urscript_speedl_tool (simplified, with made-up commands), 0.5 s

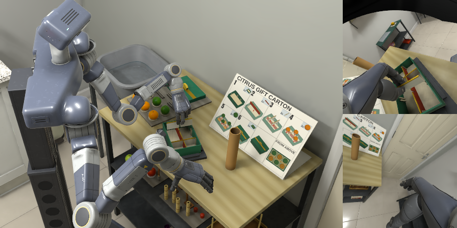R 68 1094 913, 0 100 0, 99 0 15, 96, tips 15 -12 123, 21 106 124, 4 106 125, -13 107 122, -28 104 102. L 43 1319 1492, 7 100 -2, -27 4 96, 0, tips 15 -40 124, 24 -53 125, 6 -54 125, -10 -43 56, -22 -41 51. Base. Camera 2335, 0 65 76, 100 0 0

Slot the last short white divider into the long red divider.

right: speedl(in_tool([0.000, 0.000, 0.000, 0.00, 0.00, 0.00]), a=5)
right: rq_move(0)
right: set_thumb([0.000, 0.000, 0.000])
right: set_index([0.000, 0.000, 0.000])
right: set_middle([0.000, 0.000, 0.000])
right: set_ring([0.000, 0.000, 0.000])
right: set_little([0.000, 0.000, 0.000])
left: speedl(in_tool([0.004, 0.004, 0.024, 0.04, 0.01, -0.11]), a=5)
left: rq_move(255)
left: set_thumb([0.000, 0.000, 0.000])
left: set_index([0.000, 0.000, 0.000])
left: set_middle([0.000, 0.000, 0.000])
left: set_ring([0.000, 0.000, 0.000])
left: set_little([0.000, 0.000, 0.000])
set_base([0.000, 0.000, 0.000])
